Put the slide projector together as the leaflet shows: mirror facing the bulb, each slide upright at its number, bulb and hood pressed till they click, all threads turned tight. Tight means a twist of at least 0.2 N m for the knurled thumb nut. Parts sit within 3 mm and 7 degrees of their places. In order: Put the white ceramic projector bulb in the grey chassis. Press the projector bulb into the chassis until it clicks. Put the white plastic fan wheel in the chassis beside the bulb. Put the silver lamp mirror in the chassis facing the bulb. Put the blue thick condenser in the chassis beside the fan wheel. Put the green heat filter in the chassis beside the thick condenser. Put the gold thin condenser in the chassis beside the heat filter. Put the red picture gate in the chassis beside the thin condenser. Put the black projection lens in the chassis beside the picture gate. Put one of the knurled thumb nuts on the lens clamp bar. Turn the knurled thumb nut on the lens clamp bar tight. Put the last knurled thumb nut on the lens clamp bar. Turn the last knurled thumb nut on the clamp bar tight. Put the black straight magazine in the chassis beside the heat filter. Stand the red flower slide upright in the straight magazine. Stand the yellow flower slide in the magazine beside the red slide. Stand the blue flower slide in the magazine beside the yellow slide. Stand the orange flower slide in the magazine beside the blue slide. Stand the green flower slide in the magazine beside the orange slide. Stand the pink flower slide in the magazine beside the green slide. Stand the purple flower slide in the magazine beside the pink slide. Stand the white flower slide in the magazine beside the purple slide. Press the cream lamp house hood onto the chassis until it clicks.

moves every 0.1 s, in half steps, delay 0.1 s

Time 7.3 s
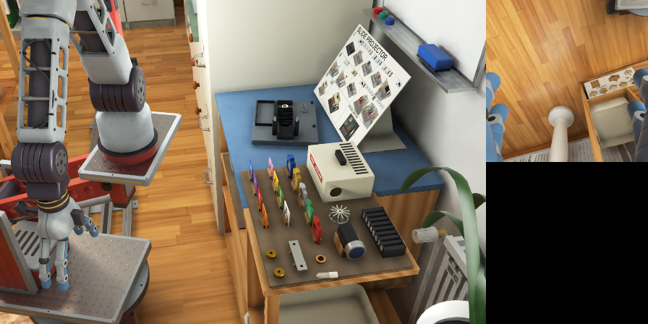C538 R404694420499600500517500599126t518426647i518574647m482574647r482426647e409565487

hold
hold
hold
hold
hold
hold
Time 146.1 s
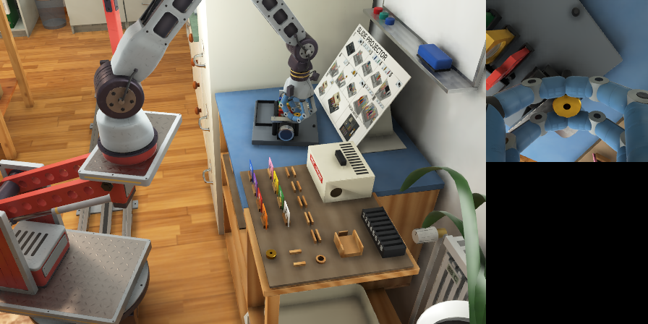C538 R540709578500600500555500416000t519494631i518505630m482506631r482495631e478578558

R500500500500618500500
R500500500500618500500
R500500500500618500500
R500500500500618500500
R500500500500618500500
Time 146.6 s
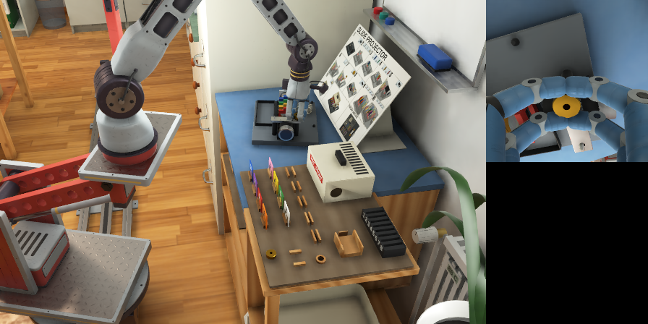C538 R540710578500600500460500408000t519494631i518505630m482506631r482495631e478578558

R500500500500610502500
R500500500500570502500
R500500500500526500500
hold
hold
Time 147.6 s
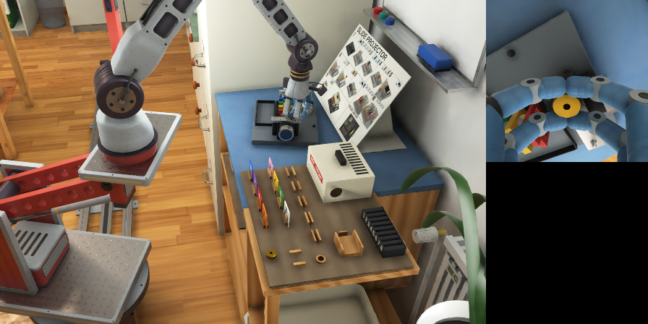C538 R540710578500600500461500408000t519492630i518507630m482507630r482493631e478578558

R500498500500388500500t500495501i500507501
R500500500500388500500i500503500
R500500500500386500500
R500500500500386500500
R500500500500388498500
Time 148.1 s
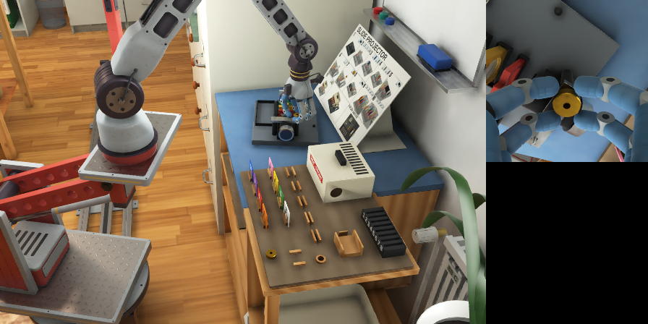C538 R540709578500600500561500420013t519486631i518514630m482514631r482486631e478578558

R500500500500388498500
R500500500500388500500
R502500500500388500500
R500500500500388500500
R500500500500388500500
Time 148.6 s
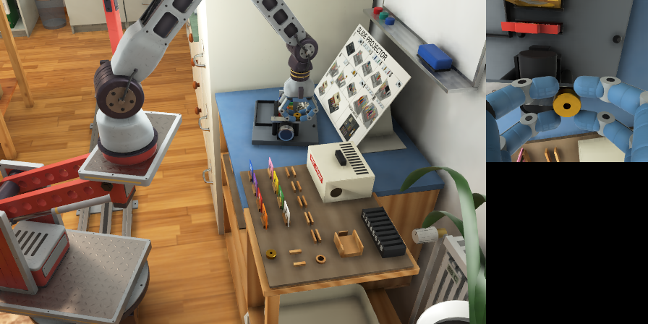C538 R540709578500600500597500522013t519486631i518514630m482514631r482486631e478578558

R500500500500386500500
R500500500500386498500
R500500500500388498500
R500500500500388500500
R500500500500388500500
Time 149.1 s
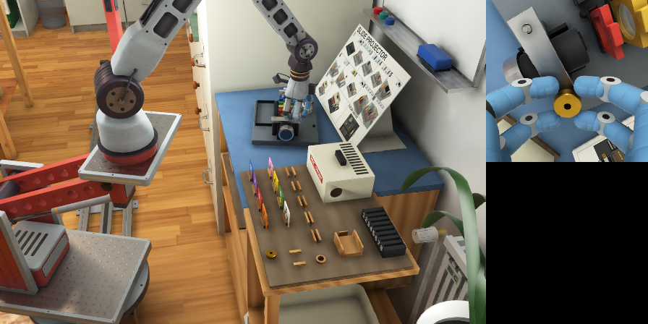C538 R540709578500600500539500592013t519486631i518514630m482514631r482486631e478578558

R500500500500388498500
R500500500500388498500
R500500500498388498500
R500500500498388500500
R500500500500386500500
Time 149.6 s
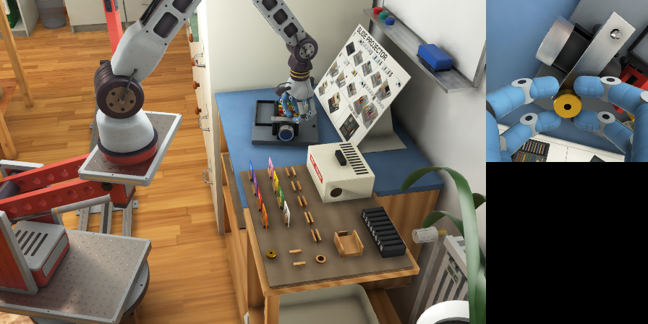C538 R540709578500600500432500573013t519486631i518514630m482514631r482486631e478578558

R500500500500388500500
R500500500500388498500
R500500500500394498500
R500500500500434500500
R500500500500476500500
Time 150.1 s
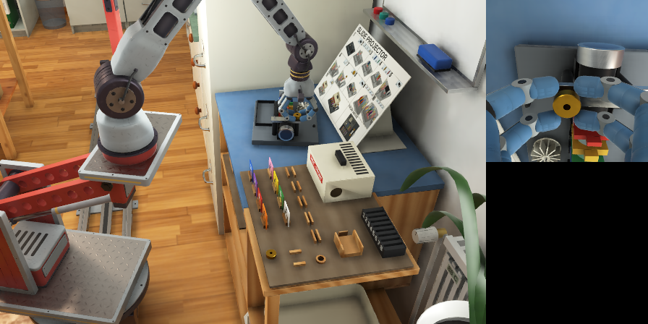C538 R540709578500600500400500493013t519486631i518514630m482514631r482486631e478578558

hold
hold
R500500500500506500500t500503500i500498500m500498500r500502500
R500500500500512500500t500506500i500495500m500495500r500505500
R500500500500516500500r500505500
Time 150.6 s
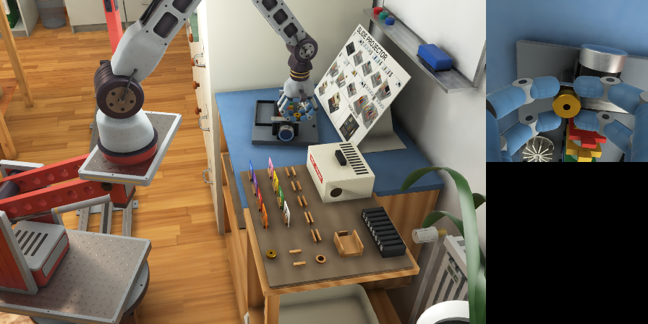C538 R540709578500600500400500493008t519489631i518512630m482512631r482487631e478578558

R500500500500514500500t500505500i500495500m500495500r500505500
R500500500500514500500t500504500i500495500m500495500r500505500
R500500500500522500500t500504500i500495500m500495500r500506500
R500500500500556500500t500500499i500498499m500497499r500503499
R500500500500594502500t500503497i500494496m500494496r500506496
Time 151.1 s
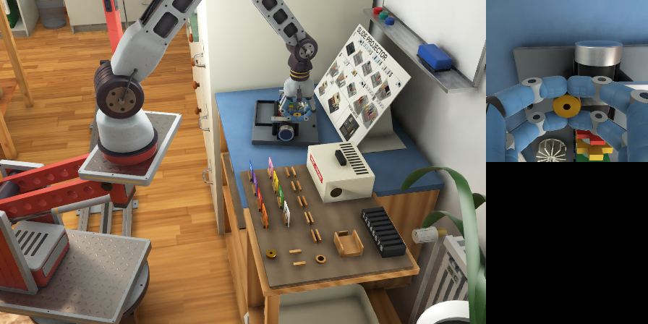C538 R540709578500600500401500511000t519494632i518507631m482507631r482493632e477578558

R500500500500614502500t500505496i500493495m500492495r500507495
R500500500500618500500i500492496r500508495
R500500500500618500500t500505497i500492496m500492495
R500500498500618500500t500505497m500491495r500508495
R500500498500620502500
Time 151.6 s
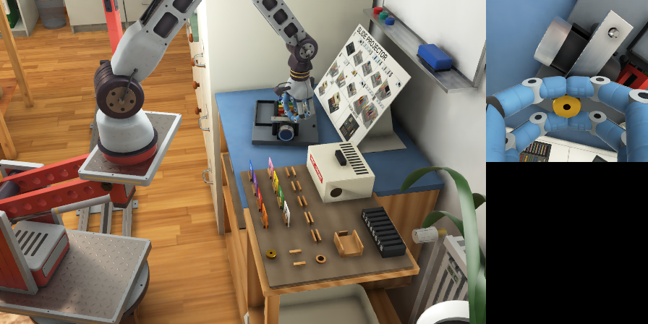C538 R540710578500600499471501596000t519494630i518506630m482506630r482495630e478578559

R500498500502620502500
R500500500502618500500
R500500500500618500500
R500500500500618502500
R500500498500618502500
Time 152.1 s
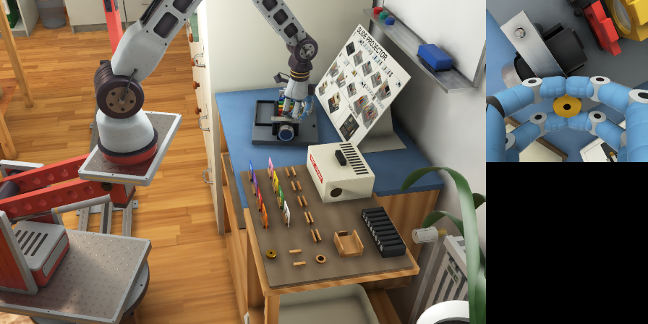C538 R540710578500600500564500577000t519494630i518506630m482506630r482495630e478578558

R500498498500618500500
R500500500500618500500
R500500500500618500500
R500500500500618500500
R500498500500618500500
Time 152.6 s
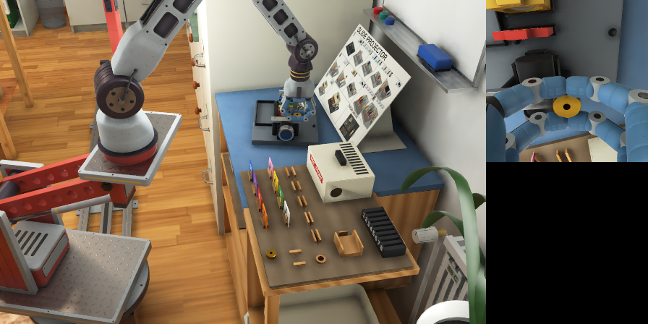C538 R540710578500600500597500478000t519494630i518506630m482506630r482495630e478578558

R500500498502618500500
R500500498502618500500
R500498500500618502500
R500500500500618502500
R500500500500618500500
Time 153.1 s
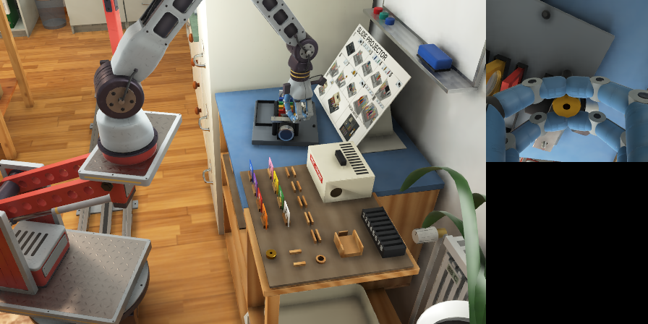C538 R540710578500600500525500403000t519494630i518506630m482506630r482495630e478578558

R500498500500620500500
R500500500500618500500
R500500500500618500500
R500500500500610500500
R500500500500570500500
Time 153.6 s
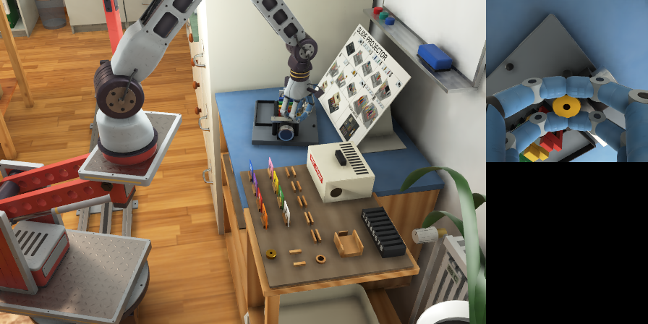C538 R540710578500600500425500434000t519494630i518506630m482506630r482495630e478578558

R500498500500526500500
Ri500493496m500493496r500507496
Rt500504498i500495497m500494497r500506497
R500500498500492500500
R500500498500454500500t500501499i500498498m500497498r500502498
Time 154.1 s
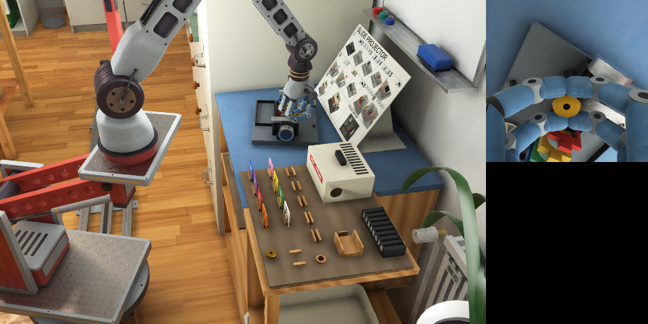C538 R540710578500600499413500450000t519494630i518506630m482506630r482495630e478578559

R500500500500412500500t500496499i500504499m500503499r500496499
R500500500500390500500t500492500i500507500m500507500r500493500
R500500500500386500500i500507501m500508501r500493501
R500500500500388500500r500495501
R500500500500388500500
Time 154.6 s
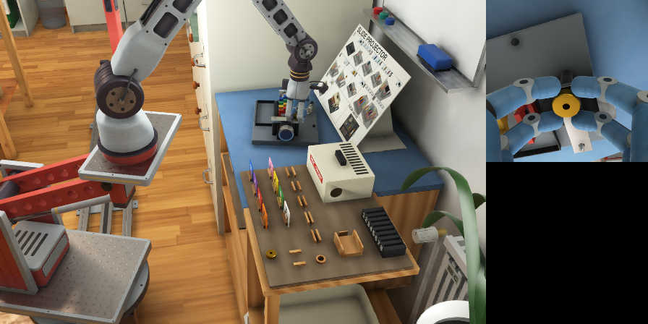C538 R540710578500600500481500402010t519487630i518512630m482512630r482487631e478578558

R500500500500388500500m500501500
R500500500500388500500
R500500500500386498500
R500500500500386498500
R500500500500388500500
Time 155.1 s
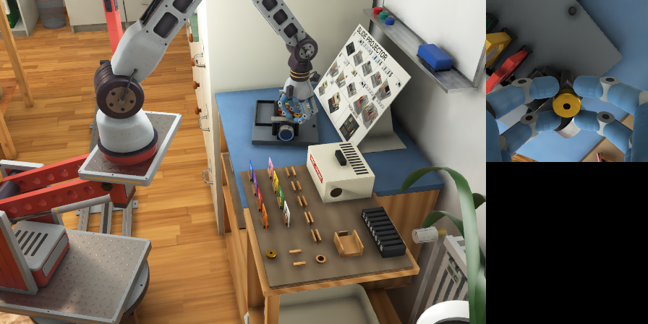C538 R540710578500600500576500435012t519486630i518514631m482514631r482486631e478578558

R500500500500388500500
R500500498500388500500
R500500500500386500500
R500500500500386500500
R500500500500388500500
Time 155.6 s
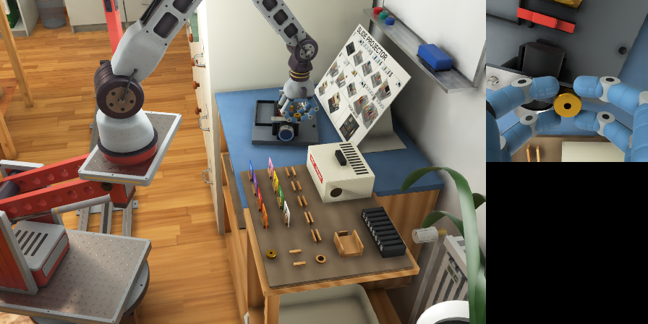C538 R540710578500600500594500533012t519486630i518514631m482514631r482486631e478578558

R500500500500388498500
R500500500500388498500
R500498500500388500500
R502500500500386500500
R500500500500386498500
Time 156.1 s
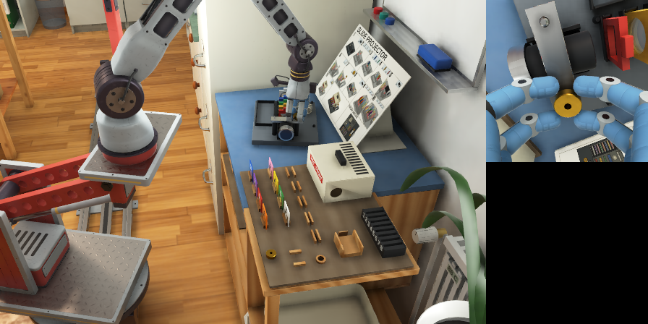C538 R540710578500600500508500600012t519486630i518514631m482514631r482486631e478578558

R500500500500388498500
R500500500498388500500
R500502500498388500500
R500500500500388498500
R500500500500386498500
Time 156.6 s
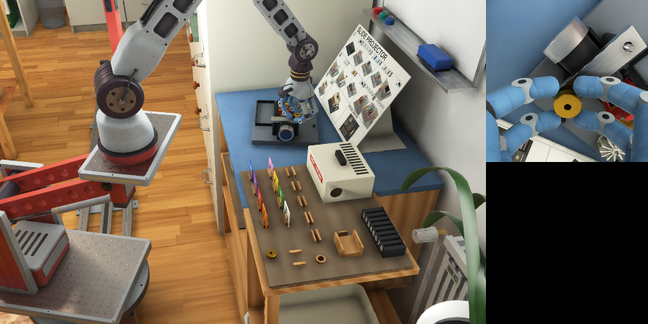C538 R540710578500600500424500565012t519486630i518514631m482514631r482486631e478579558

R500500500500386500500
R500500500500396500500
R500500500500434500500
hold
R500500500
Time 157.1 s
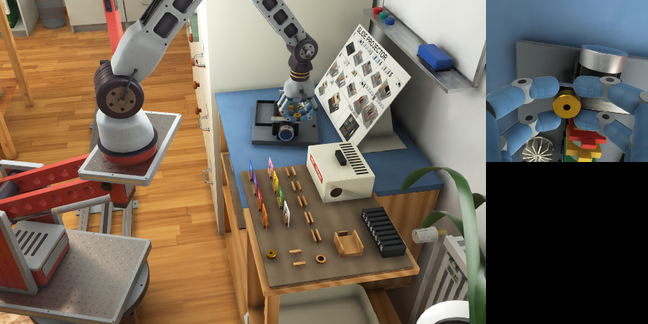C538 R540710578500600500401500488012t519486630i518514631m482514631r482486631e478579558

hold
Rt500502500i500498500m500498500r500502499
R500500500500506500500t500505500i500495500m500495500r500506499
R500500500500512500500i500495500
R500500500500514500500t500504500i500495500m500495500r500505500
R500500500500514500500t500504500i500495500m500495500r500505500
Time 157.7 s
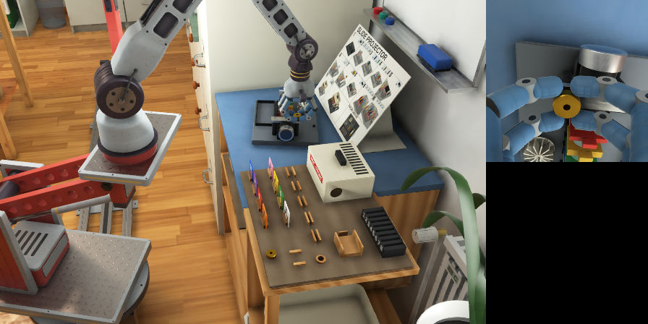C538 R540710578500600500400500493004t519490630i518510631m482510631r482490630e478578558

R500500500500514500500i500495500m500495500r500499500
R500500500500520500500t500504500
R500500500500556500500t500500499i500497498m500497498r500503498
R500500500500596500500t500502498i500495496m500495496r500507497
R500500500500614500500t500504497i500493495m500492495r500509496
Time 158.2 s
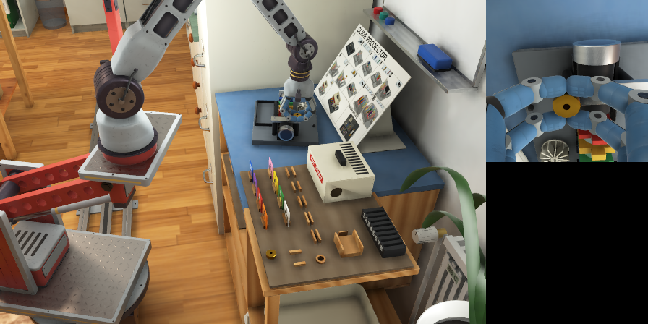C538 R540710578500600500404500528000t519493631i518506631m482507631r482492630e478578558

R500500500500618500500i500492495r500508496
R500500498500618502500t500505497m500492495r500508496
R500500498502618502500i500492495m500491495
R500500500502618500500
R500500500500618500500
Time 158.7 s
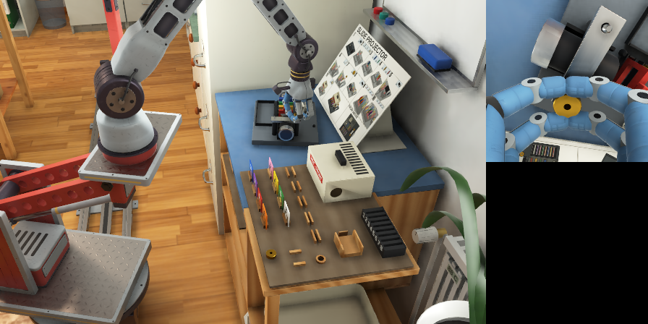C538 R540710578500600500470500595000t519494630i518505630m482506630r482495629e478579558

R500500498500618502500
R500500498500620502500
R500500500500620500500
R500500500500618500500i500493496
R500500498502618500500
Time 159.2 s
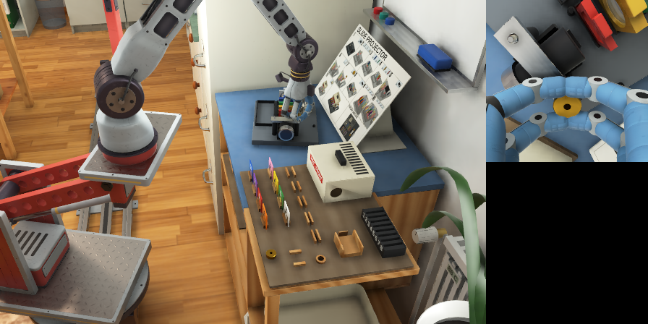C538 R540710578500600500572500569000t519495629i518504630m482506630r482495629e478579559

R500500498502618500500
R500498500500618502500r500508496
R500500500500618502500
R500500498500618500500
R500500498500618500500
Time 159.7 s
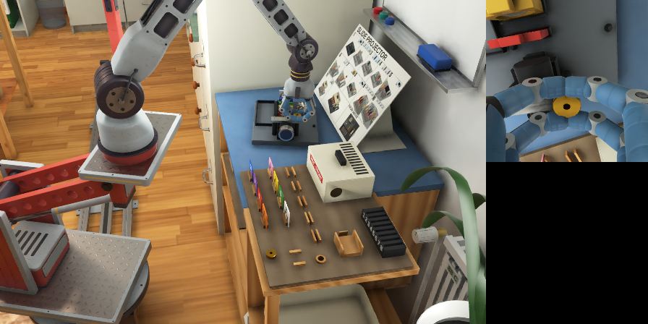C538 R540710578500600500591500457000t519494630i518503630m482506630r482495630e478579558

R500500500500618500500
R500500500502618500500
R500500500502618500500
R500500498500620502500
R500500500500620502500t500505497
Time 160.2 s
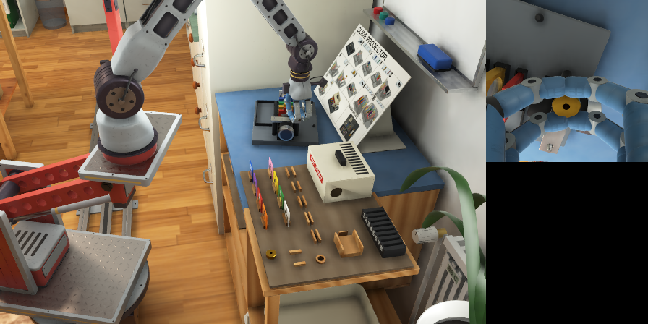C538 R540710578500600500514500401000t519494630i518504630m482506630r482495630e478578558

R500500500500618500500
R500500500500618500500
R500500500500610500500
R500500500500570500500
hold
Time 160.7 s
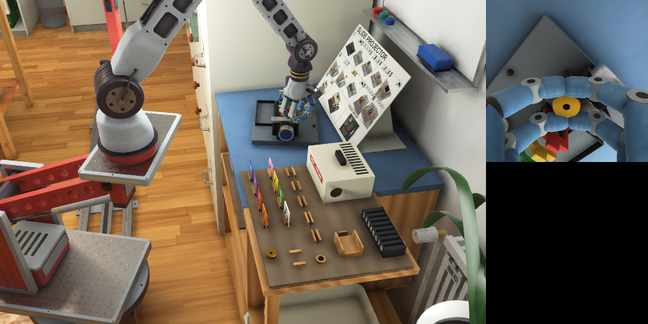C538 R540710578500600500416500446000t519493630i518504630m482506630r482495630e478578558

Rm500492496r500507497
Rt499504498i500495497m500494497r500505498
R500500500500492500500
R500500498500452500500t500501498i500498498m500497497r500502498
R500500498500410500500t500497500i500505500m500503499r500496500
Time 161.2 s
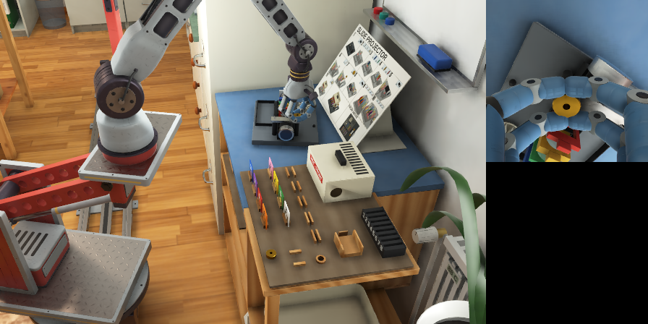C538 R540710578500600500417500445000t518493630i518505630m482506631r482494630e478578558

R500500500500388500500t500493500i500508500m500508500r500492500
R500500500500382500500i500508501m500509501r500491501
R500500500500382498500i500506501m500507501r500493501
R500500500500384498500r500497500
R500500500500384500500i500501500m500501500
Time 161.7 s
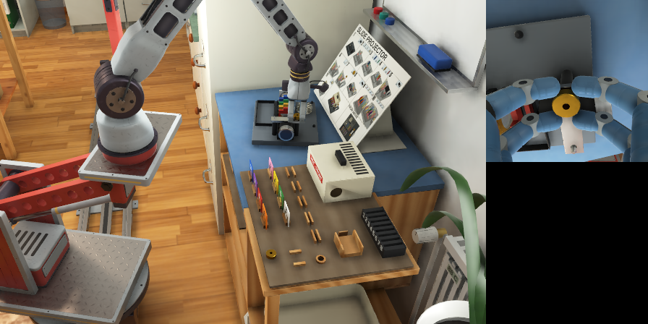C538 R540710578500600500506500400011t518486630i518513631m482514631r482486630e478578558

R502500500500384500500r500501500
R502500500500384498500
R500500500500382498500
R500500500500382500500
R500500500500384500500
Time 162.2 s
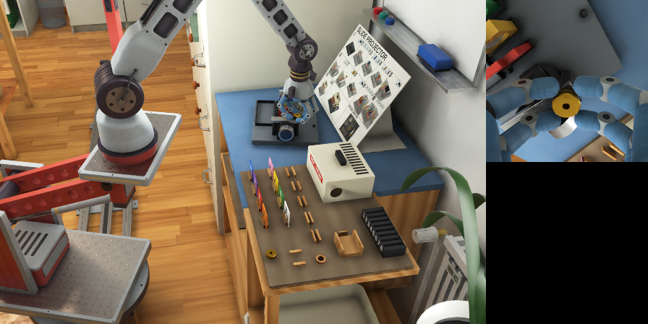C538 R540710578500600500591500459012t518486630i518514631m482515631r482486630e478579558

R500500500500384500500
R500500500500384498500
R500500500500384498500
R500498500500382500500
R500500500498382500500
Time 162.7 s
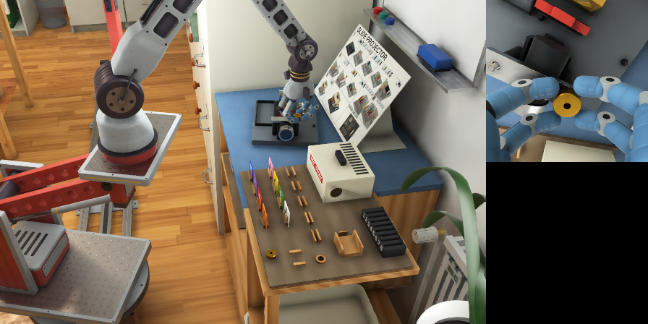C538 R540710578500600500585500552012t518486630i518514631m482515631r482486630e478578558

R500500500500384498500
R498500500500384498500
R500500500500384500500
R500500500498384500500
R500500500500384498500
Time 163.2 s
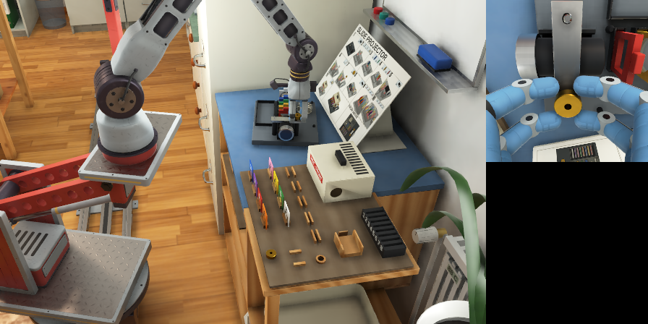C538 R540710578500600500493500600012t518486630i518514631m482515631r482486630e478578558

R500500500500382498500
R500500500500382500500
R500500500500384500500
R500500500500392498500
R500500500500432498500
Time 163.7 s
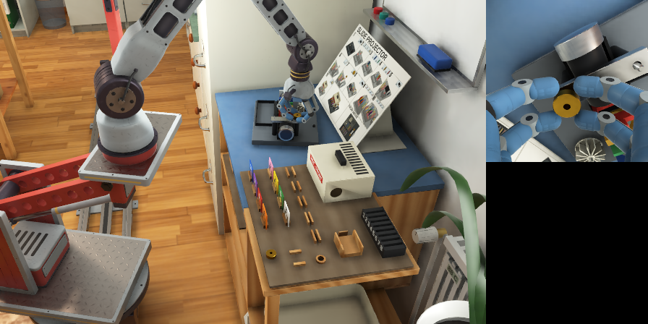C538 R540710578500600500409500541012t518486630i518514631m482515631r482486630e478578558

R500500500500474500500
hold
hold
R500500500500508500500t500502500i500498500m500498500r500502500
R500500500500512500500t500505500i500495500m500495500r500505500
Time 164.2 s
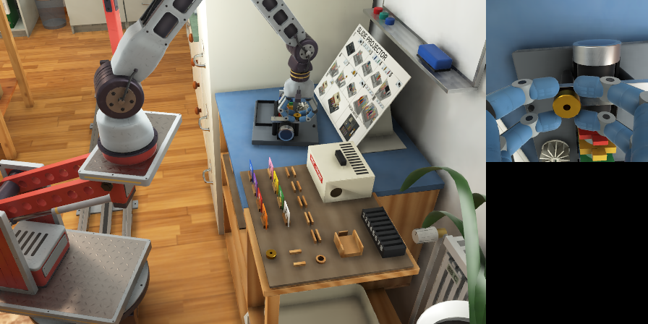C538 R540710578500600500401500511012t518486630i518514631m482515631r482486630e478578558

R500500500500514500500i500495500m500495500
R500500500500514500500t500504500i500495500m500495500r500505500
R500500500500514500500t500503500i500495500m500495500r500505500
R500500500500520500500t500503500i500495500m500495500r500505500
R500500500500556500500t500504501m500495500
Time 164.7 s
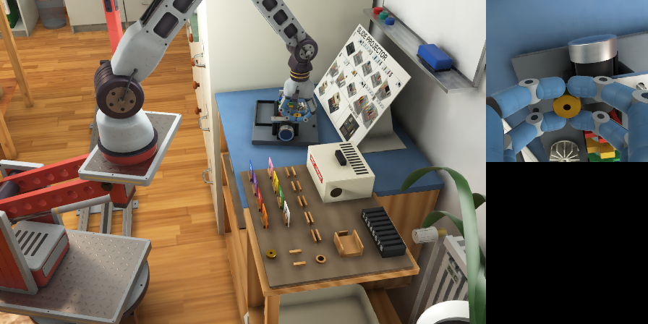C538 R540710578500600500403500523000t518492630i518508631m482509631r482492631e478578558

R500500500500592500500t500500499i500498498m500498498r500502498
R500500500500610502500t500503497i500494496m500494496r500506496
R500500500500614502500t500505496i500490494m500490494r500509494
R500500498500614500500t500506497r500510495
R500500500500612500500
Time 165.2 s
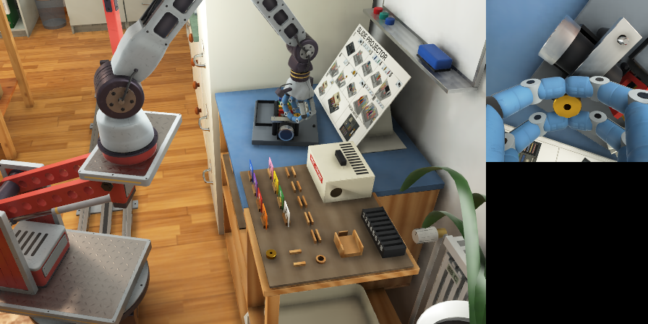C538 R540710578500600500458500591000t518493630i518505630m482506631r482494630e478579558

R500498500500612502500
R500498500500614502500
R500500500500614500500
R500500500500614500500
R500500500502614500500
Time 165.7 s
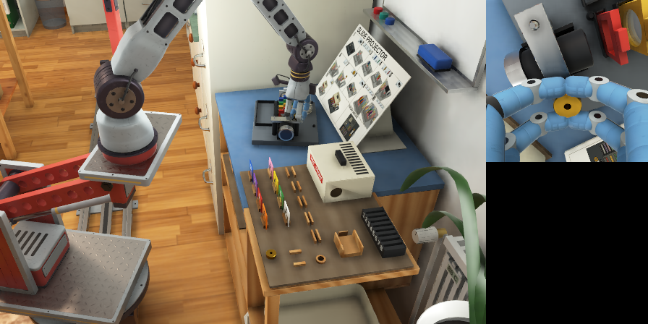C538 R540710578500600499558501582000t518493630i518505631m482506631r482495630e478579559

R500500498502614500500
R500500498500614502500
R500500500500614502500
R500500500500614500500
R500500498500614500500
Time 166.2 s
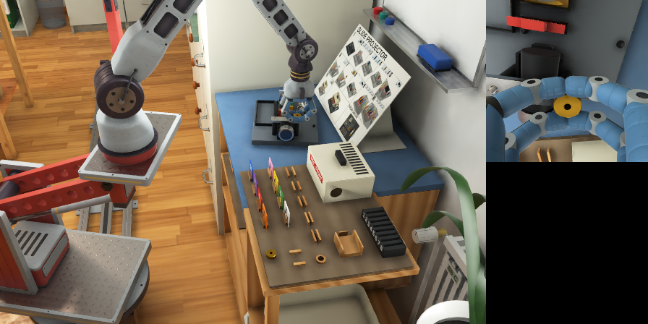C538 R540710578500600500600500500000t518493630i518505631m482506631r482495630e478579558

R500500498500612500500
R500500498500612500500
R500500498502614502500
R500500498502614502500
R500500498500614500500
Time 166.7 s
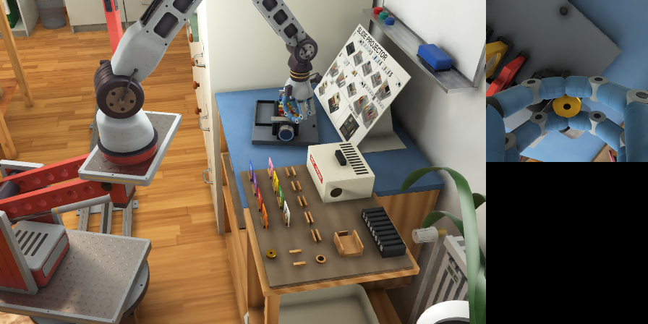C538 R540710578500600501540501408000t518493630i518505631m482506631r482495631e478579558

R500500498500614500500
R500500498500614500500
R500500498500614502500
R500500500500614502500
R500500500500606500500
